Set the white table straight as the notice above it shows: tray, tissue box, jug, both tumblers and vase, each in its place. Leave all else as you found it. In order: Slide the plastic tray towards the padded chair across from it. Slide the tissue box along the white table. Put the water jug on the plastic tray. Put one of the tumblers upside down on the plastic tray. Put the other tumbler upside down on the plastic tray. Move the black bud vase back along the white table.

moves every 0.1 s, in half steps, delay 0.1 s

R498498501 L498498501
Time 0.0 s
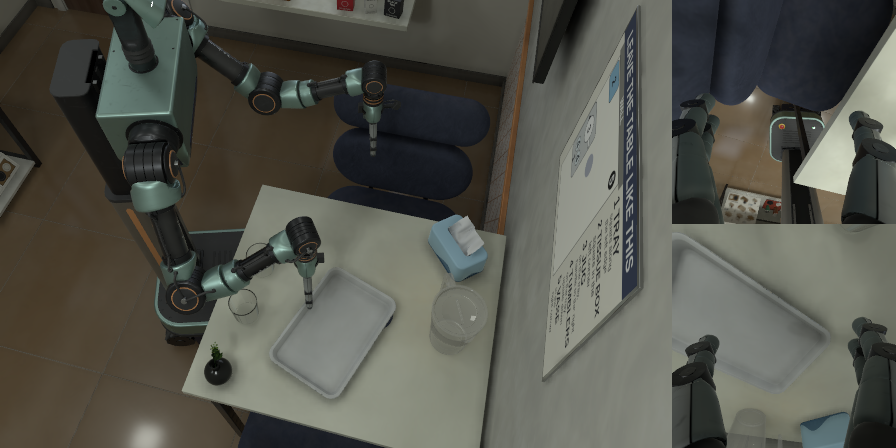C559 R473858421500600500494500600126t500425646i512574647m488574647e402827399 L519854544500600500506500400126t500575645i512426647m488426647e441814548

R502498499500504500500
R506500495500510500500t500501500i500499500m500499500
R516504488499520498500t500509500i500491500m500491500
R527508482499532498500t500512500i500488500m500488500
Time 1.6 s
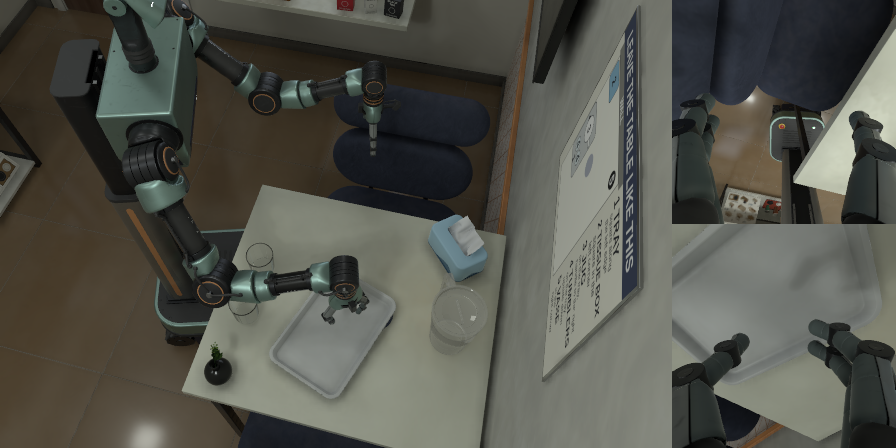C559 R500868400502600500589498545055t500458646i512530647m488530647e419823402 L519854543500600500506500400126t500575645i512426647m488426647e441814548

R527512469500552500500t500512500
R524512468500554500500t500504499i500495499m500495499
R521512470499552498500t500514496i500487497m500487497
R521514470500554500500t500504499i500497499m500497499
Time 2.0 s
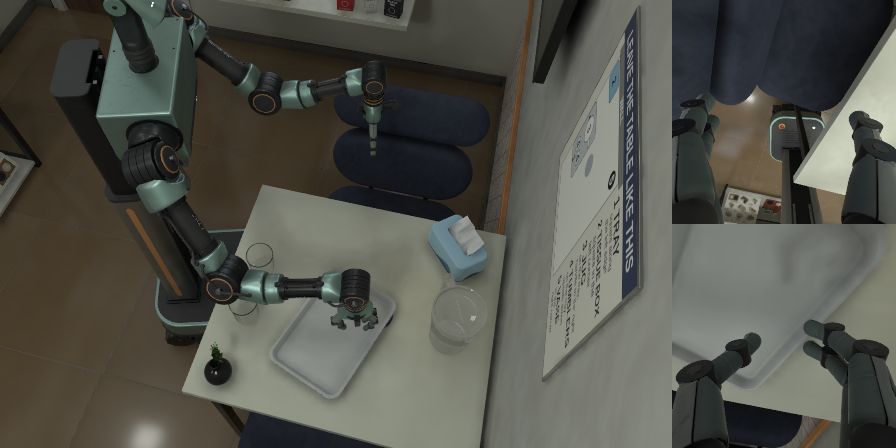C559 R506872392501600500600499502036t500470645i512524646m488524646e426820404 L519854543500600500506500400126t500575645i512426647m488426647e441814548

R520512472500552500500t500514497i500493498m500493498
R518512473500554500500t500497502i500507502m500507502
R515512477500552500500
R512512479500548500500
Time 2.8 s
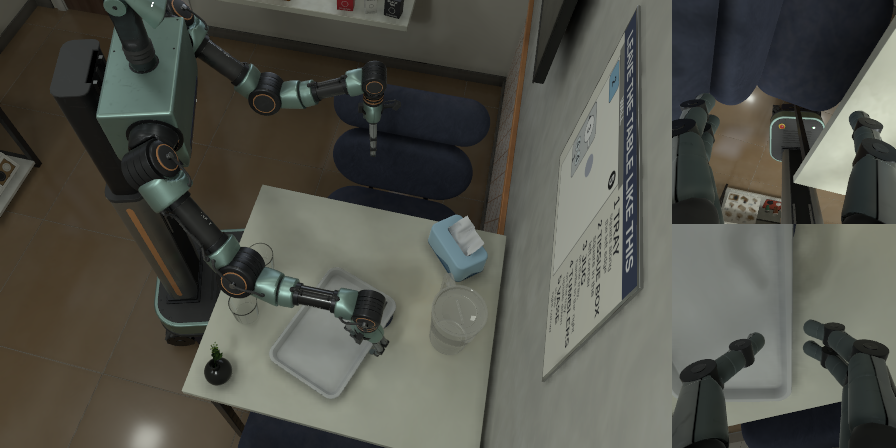C559 R512877383500600500584501446038t500472646i512527647m488527647e435815405 L519854543500600500506500400126t500575645i512426647m488426647e441814548

hold
hold
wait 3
R496494502
hold
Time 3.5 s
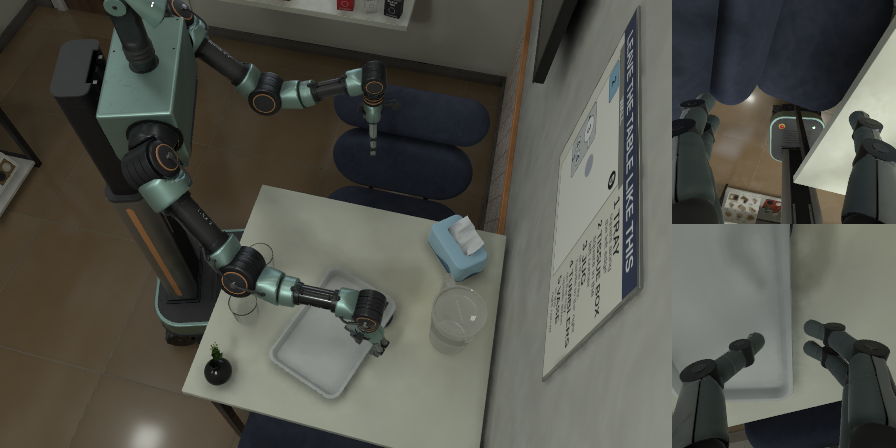C559 R512877383499600500583500445038t500472646i512527647m488527647e435815406 L519854543500600500506500400126t500575645i512426647m488426647e441814548

hold
hold
R497506504
R498516505501500497500
R497534508
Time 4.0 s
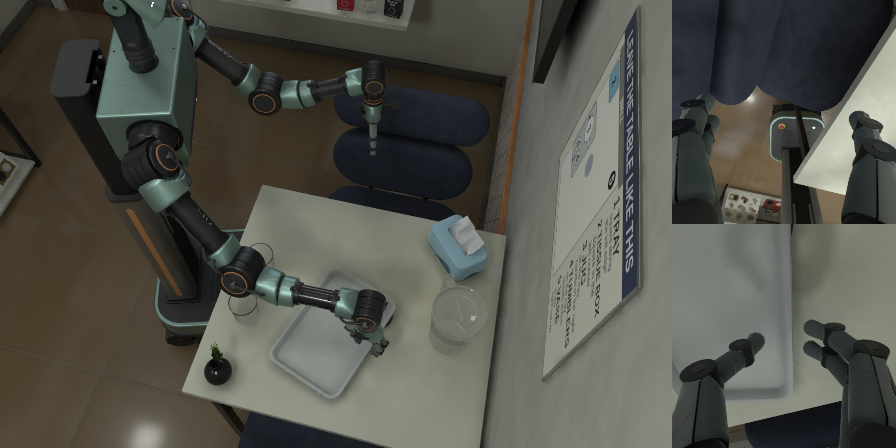C559 R512878383499600500584500445038t500472646i512527647m488527647e435815406 L519854543500600500506500400126t500575645i512426647m488426647e441814548

R497546508t500504500i500496500m500496500
R499552507t500505500i500495500m500495500
R500546504t500505500i500495500m500495500
R498532501t500504499i500497499m500497499
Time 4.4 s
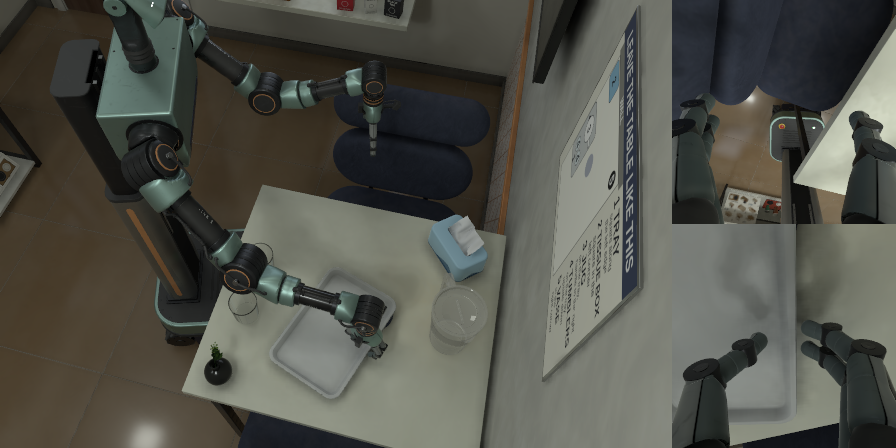C559 R512888384500600501583500445031t500476646i512524647m488524647e436816408 L519854543500600500506500400126t500575645i512426647m488426647e441814548

R498518501t500513495i500490497m500490497
Rt500504499i500497500m500497500
R497500504t500509498i500493499m500493499
Rt500494503i500504502m500504502
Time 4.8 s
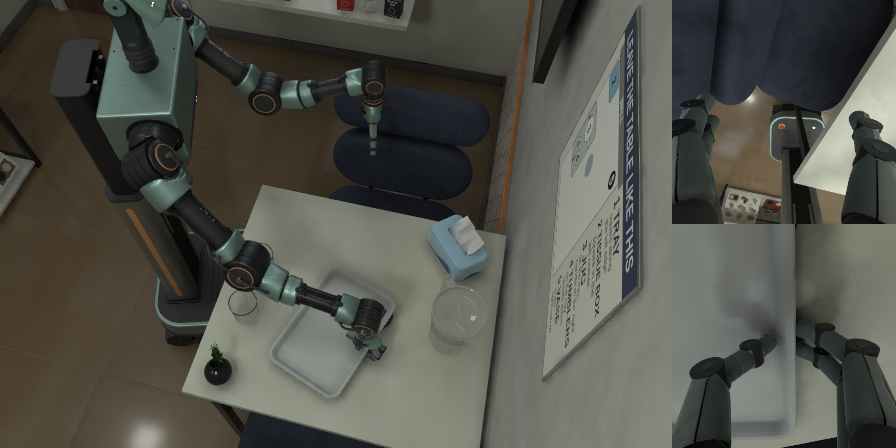C559 R512892384500600500584500445017t500484643i512518645m488518645e438815410 L519854543500600500506500400126t500575645i512426647m488426647e441814548

Rt500499502i500499501m500499501
Rt500501502i500497501m500497501
hold
Rt500504500i500495500m500495500
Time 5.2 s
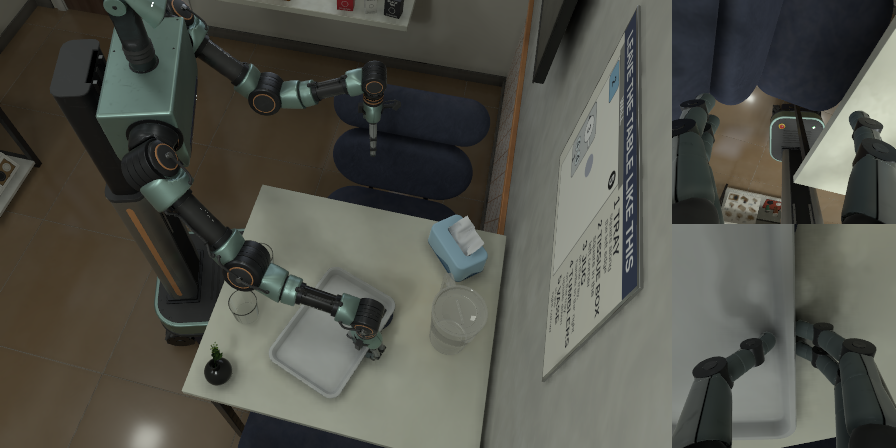C559 R512892384500600500583500445015t500484645i512516647m488516647e438815410 L519854544500600500506500400126t500575645i512426647m488426647e441814548

Rt500505500i500495500m500495500
Rt500505500i500500499m500500499
Rt500505500
Rt500511495i500489496m500489496
Rt500521488i500478491m500478491
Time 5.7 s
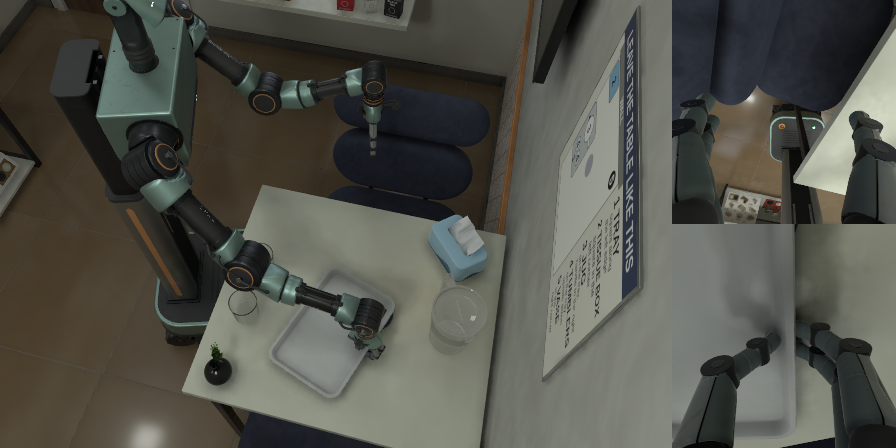C559 R512892384500600500583500445009t500489646i512515647m488515647e438815410 L519854544500600500506500400126t500575645i512426647m488426647e441814548

Rt500529480i500470485m500470485
Rt500527481i500473486m500473486
Rt500525483
R498498501t500522487i500474487m500474487
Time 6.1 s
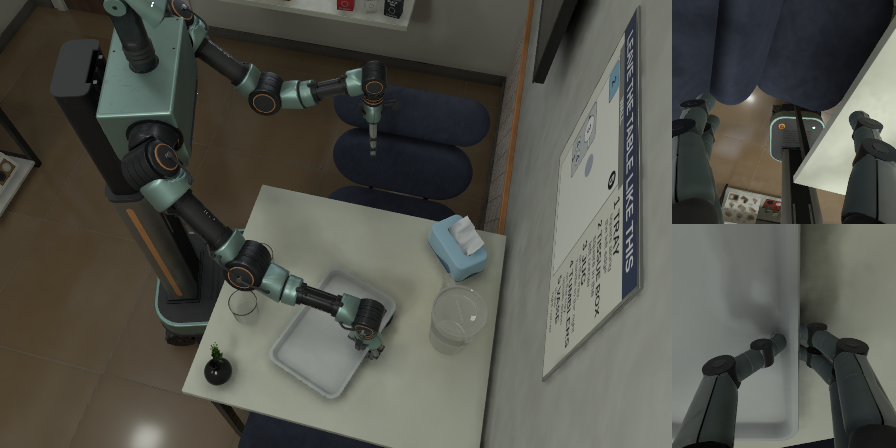C559 R512892384500600501583501445000t500495641i512511646m488511646e438815410 L519854543500600500506500400126t500575645i512426647m488426647e441814548

Rt500520489
hold
hold
R498498505498504496500
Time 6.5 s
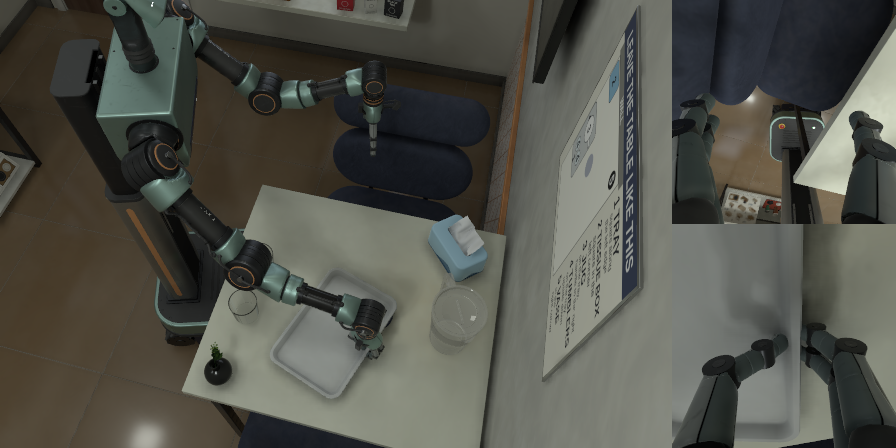C559 R512892384499600501583501445000t500496641i512510646m488510646e439814410 L519854544500600500506500400126t500575645i512426647m488426647e441814548

R498498510498508496500
R498500519498516496500
R498500528496522495500
R498498537496528495500i500475486m500474485
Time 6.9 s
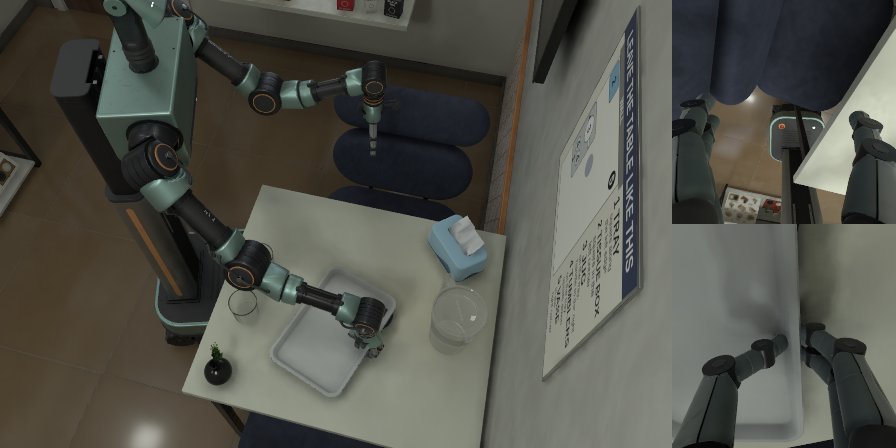C559 R512892386499600501580502440000t500496641i512509646m488510646e438815410 L519854543500600500506500400126t500575645i512426647m488426647e441814548

R496498542498534496500
R495500545498536496500
R494500547498536496500
R493500550496534497500t500519490m500473485
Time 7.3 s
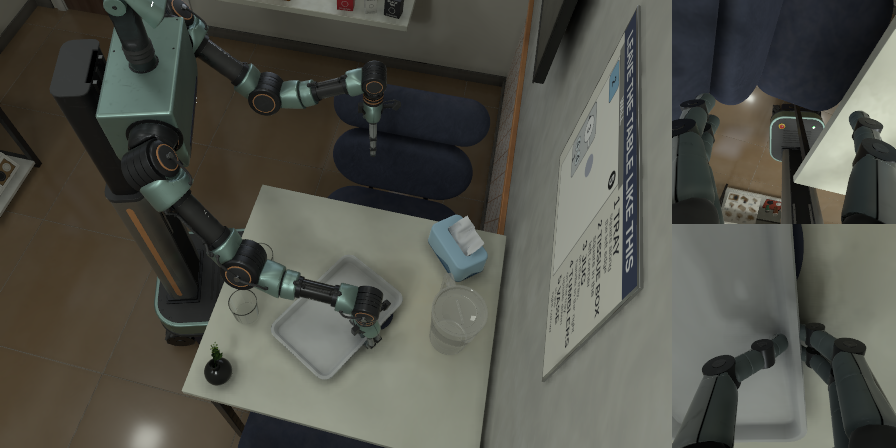C559 R511892394499600501565501424000t500496641i512509646m488510646e435819413 L519854544500600500506500400126t500575645i512426647m488426647e441814548

R493500555496534497500
R491500555496536497500
R491500558496536497500
R489500559496536497500
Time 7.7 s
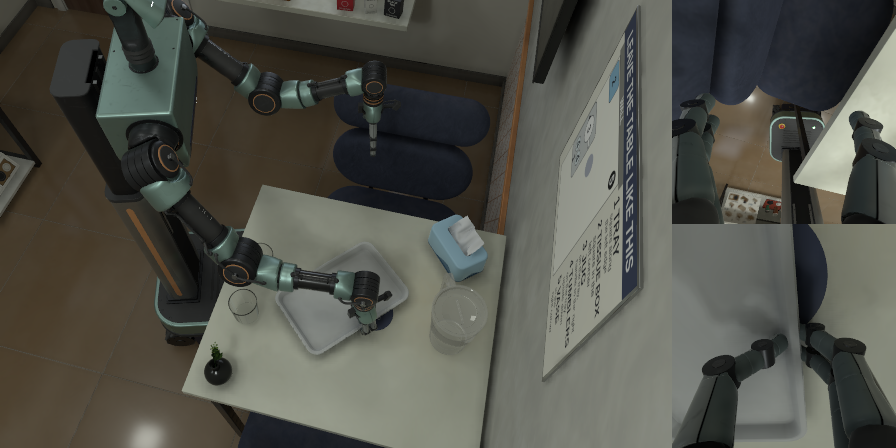C559 R510892404499600501546501411000t500496641i512509646m488510646e432824417 L519854544500600500506500400126t500575645i512426647m488426647e441814548

R486500562496536497500
R486498562496536497500
R486500567496536497500
R486500567495534498500
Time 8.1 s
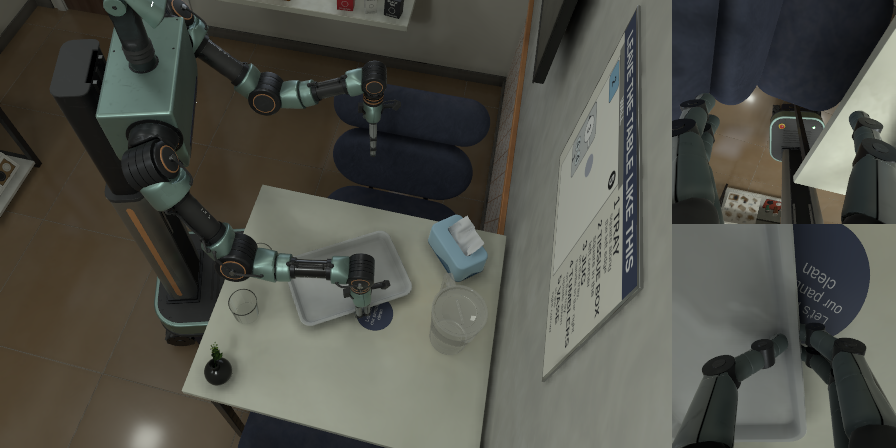C559 R508892417500600502523502403000t500496641i512509646m488510646e428828423 L519854544500600500506500400126t500575645i512426647m488426647e441814548

R485500570496534500500
R485500570496534500500t500518491m500472484
R486500571496536500500
R486500571496534500500
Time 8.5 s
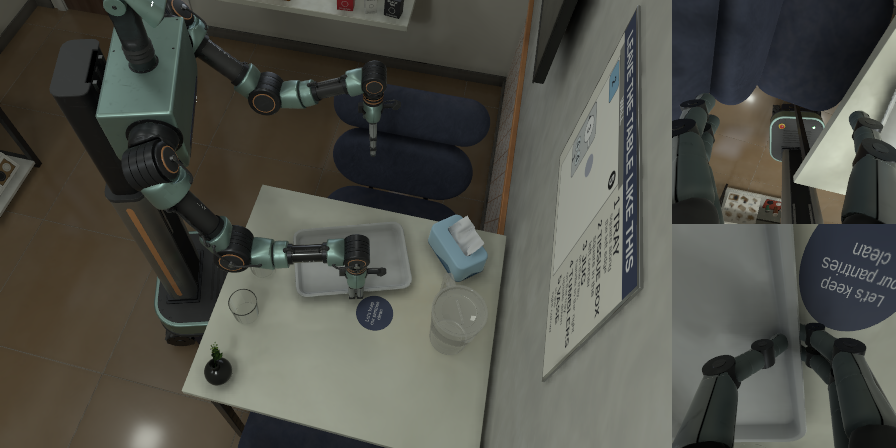C559 R505892431500600501499501400000t500496641i512509646m488510646e425832431 L519854544500600500506500400126t500575645i512426647m488426647e441814548

R487500564496530500500
R488500553496526500500
R491500540496520500500
R495500522
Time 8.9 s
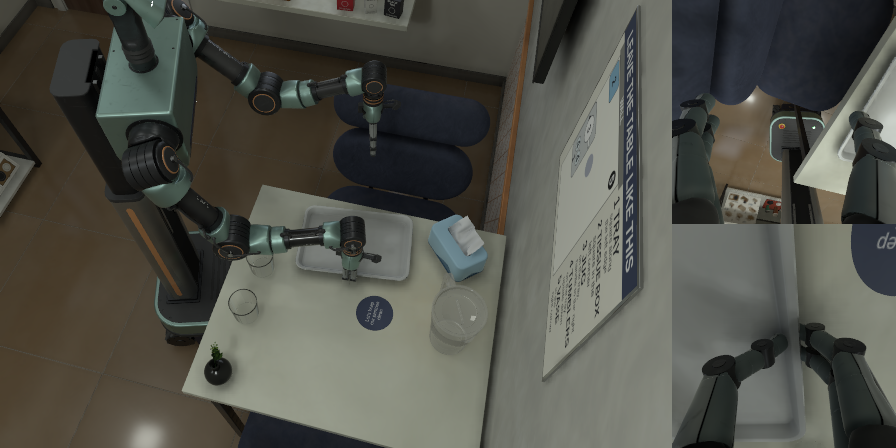C559 R503892445500600502476502403000t500496641i512509646m488510646e423835442 L519854544500600500506500400126t500575645i512426647m488426647e441814548

Rt500517492i500474485m500472483
hold
hold
R500500500494504501500
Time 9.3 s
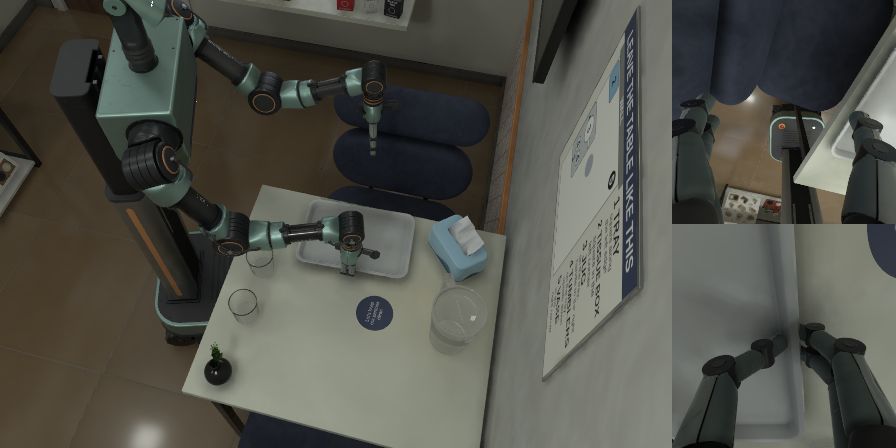C559 R503892447501600502474502403000t500495641i512509645m488510646e423835443 L519854544500600500506500400126t500575645i512426647m488426647e441814548

R503500501494506501500
R504500503
R504502500496504500500
hold
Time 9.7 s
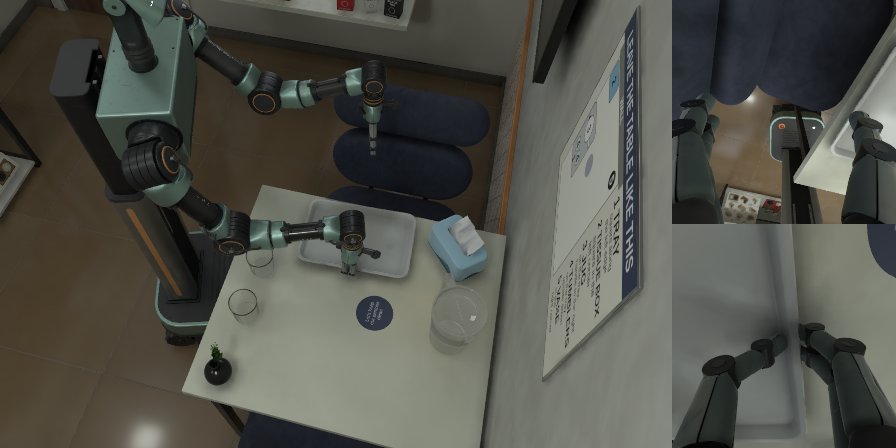C559 R503891448501600502472502404000t500495641i512509645m488510646e423834443 L519854544500600500506500400126t500575645i512426647m488426647e441814548

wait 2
R499498498t500508497i500486494m500484493
Rt500500499i500499500m500499500
R499498498t500499500i500501500m500501500
Rt500498500i500502499m500502499
R498496501496502502500t500497500i500503499m500502499
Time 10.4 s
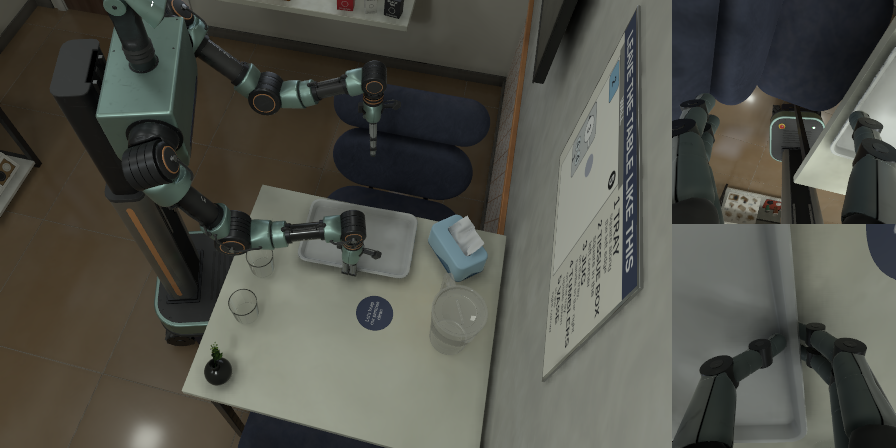C559 R504892448501600501471501404001t500494641i512511647m488512647e424834443 L519854544500600500506500400126t500575645i512426647m488426647e441814548

Rt500490502i500508499m500507499
R498490501t500479504i500515500m500514500
R496478500t500481504m500515500
R497456499t500489503i500507501m500512500
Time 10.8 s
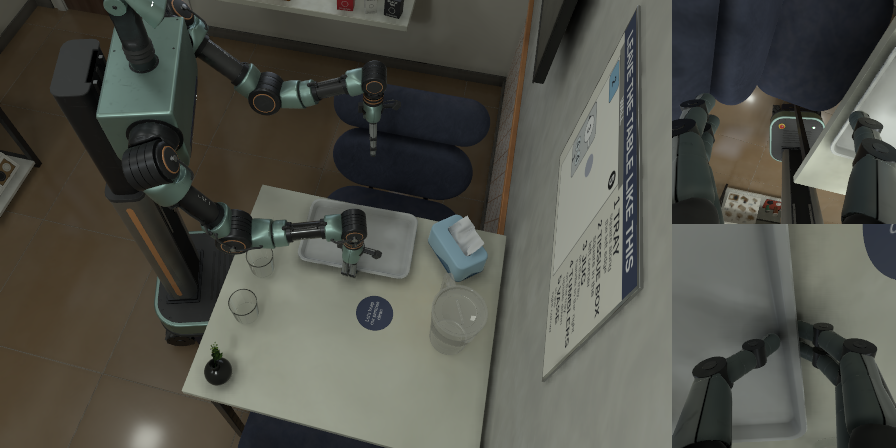C559 R504891447500600500471500404018t500484643i512519646m488520646e424834444 L519854544500600500506500400126t500575645i512426647m488426647e441814548

R497440499t500497501m500503500
R497438499m500498500
R497448499m500496500
R497470499
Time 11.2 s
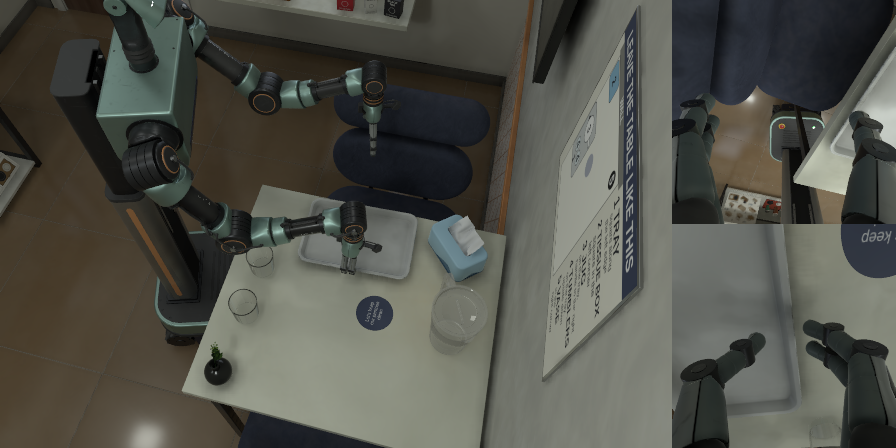C559 R504880447500600500471500404037t500473645i512526647m488529646e425834444 L519854544500600500506500400126t500575645i512426647m488426647e441814548

hold
hold
hold
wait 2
R500498500
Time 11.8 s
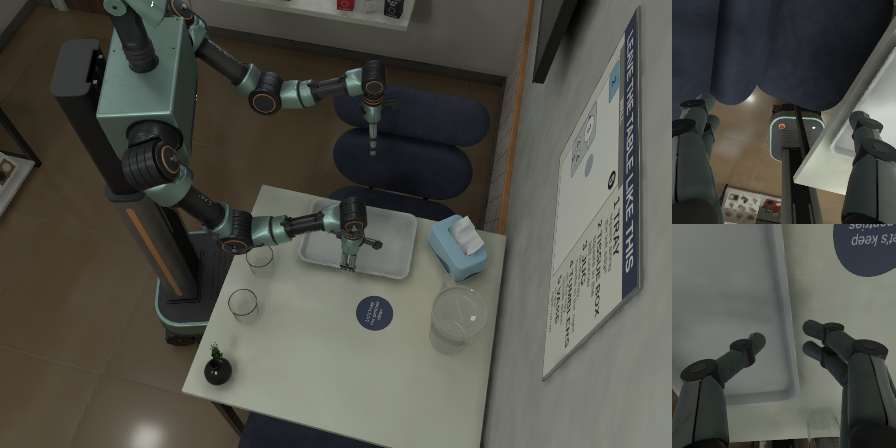C559 R504877447500600500471499404036t500473645i512526647m488526646e425833444 L519854544500600500506500400126t500575645i512426647m488426647e441814548

hold
hold
hold
B499496499
B496485497
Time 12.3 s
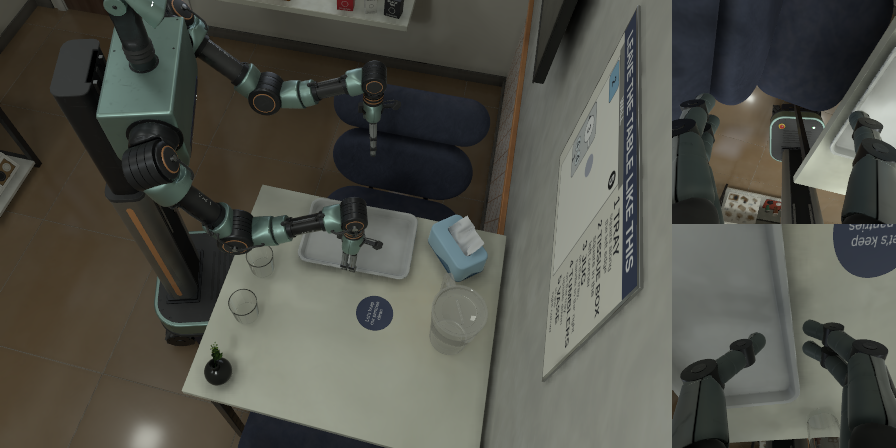C559 R504877447500600499471499404036t500473645i512526647m488526646e425833443 L519854544500600500506500400126t500575645i512426647m488426647e441814548

B491469494
R496500493 B487456491
B486449489
B486450490
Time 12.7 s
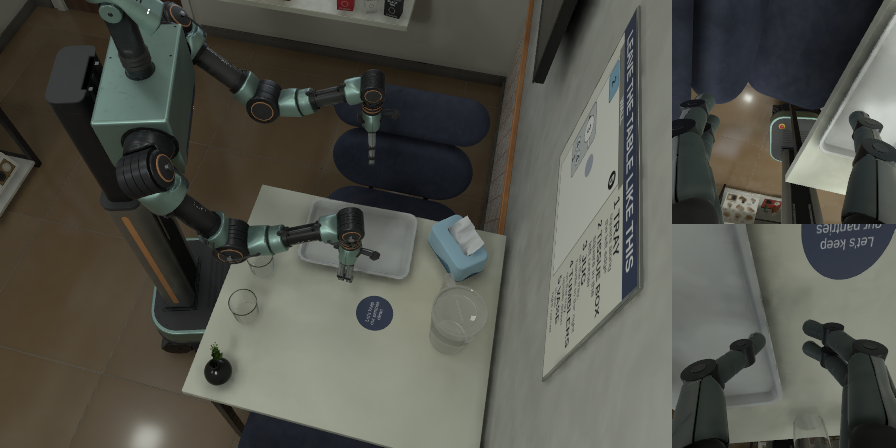C559 R501877435500600499469499405036t500473645i512526647m488526646e422833432 L517854532500600499504499400126t500575645i512426647m488426647e439814536

B489460492
B493474495
B498490499
B500496509
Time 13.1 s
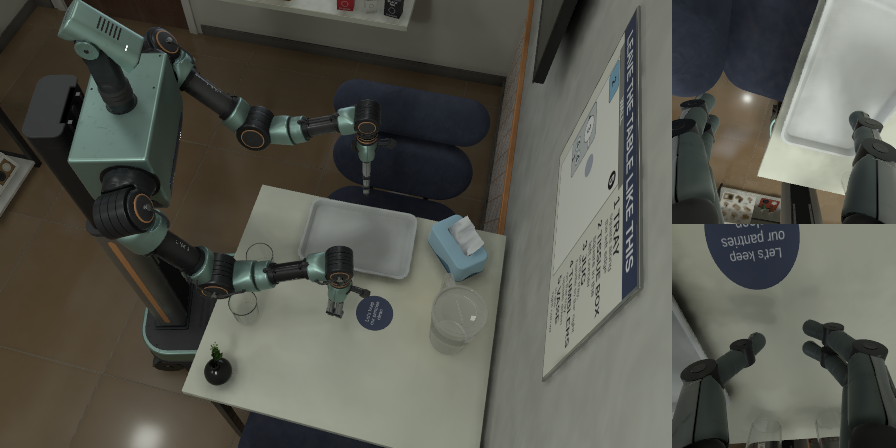C559 R494877411500600500467500406036t500473645i512526647m488526646e416833412 L513853507500600501502501400126t500575645i512426647m488426647e437814516

B501494524
B502486539
B502480552
B502475562
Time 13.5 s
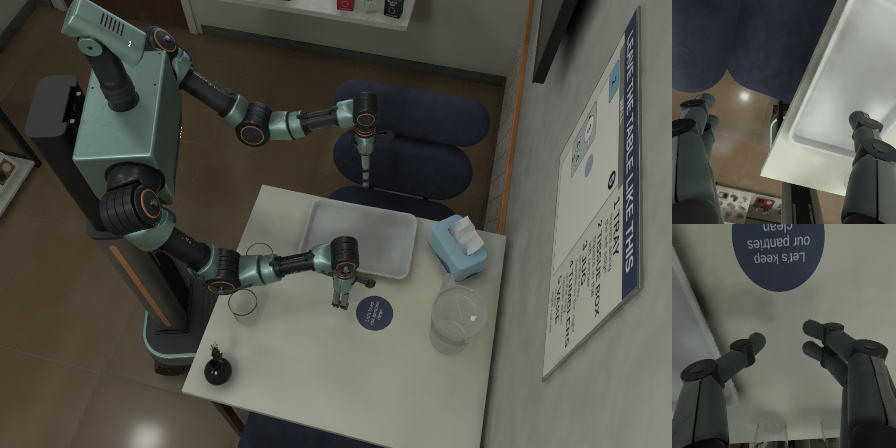C559 R499877420500600499473499404036t500473645i512526647m488526646e421833413 L512854517500600500508500400126t500575645i512426647m488426647e434814518

B503473569
B504472574
B504472576
B504473572
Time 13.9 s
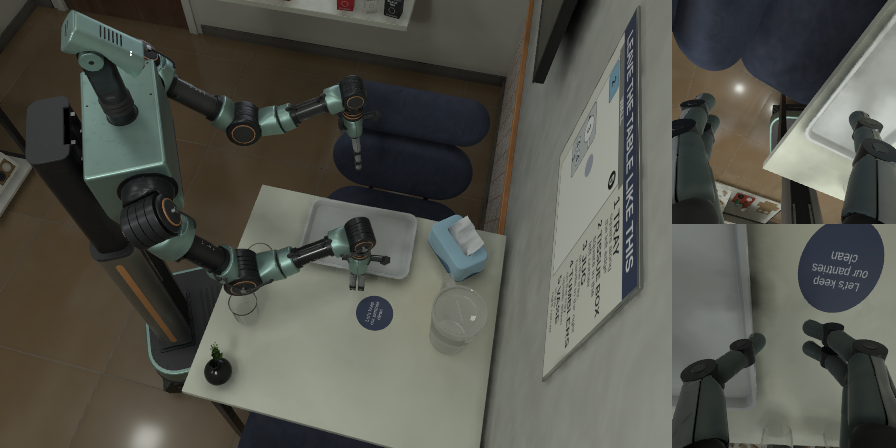C559 R510877438500600500495500400036t500473645i512526647m488526646e437833416 L501854535500600500530500405126t500575645i512426647m488426647e424814521

B503475565
B503479557
B502484544
B501489531
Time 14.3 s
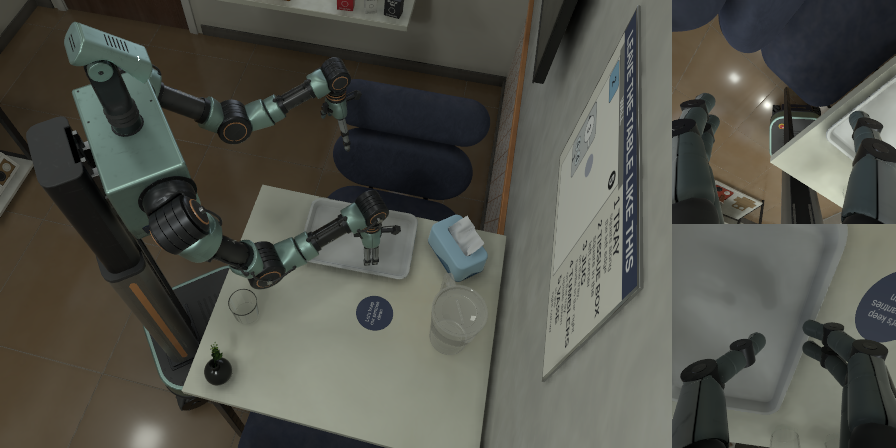C559 R516877454500600499512499401036t500473645i512526647m488526646e446833419 L491854548500600500545500411126t500575645i512426647m488426647e418814522

B500494516
B500498512
B501499521
B502498539
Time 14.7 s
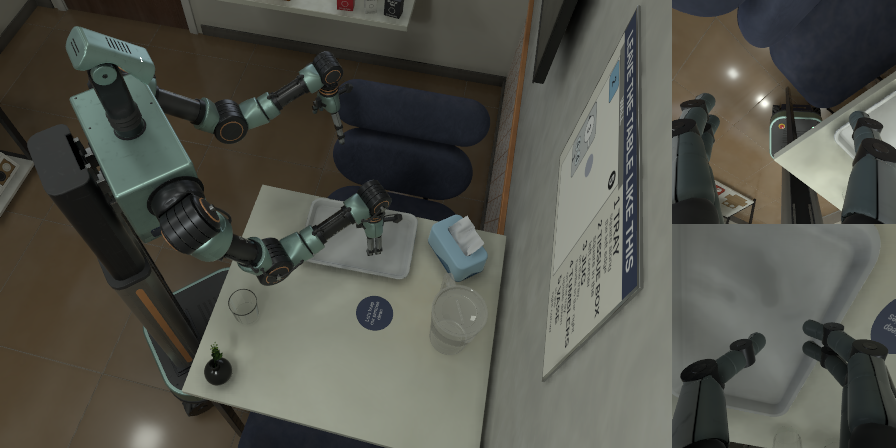C559 R517877461500600499518499402036t500473645i512526647m488526646e449833422 L486854553500600500551500414126t500575645i512426647m488426647e415814522

B503496553
B503496562
B503496561
B503497550
